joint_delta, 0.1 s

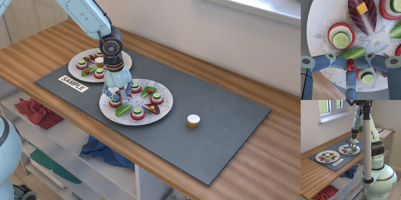R joints 32 30 113 12 28 17, 402 -247 62, 10 -1 -100, 50 -87 6, 14, tips 0 -15 133, 13 7 133, -13 8 133. Torso joints 303. Base. Camera -258 -955 829, 59 51 -63, 64 -76 -2

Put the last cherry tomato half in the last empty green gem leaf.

R523507506507488474486t500502498i495497497m504498497 B500500500
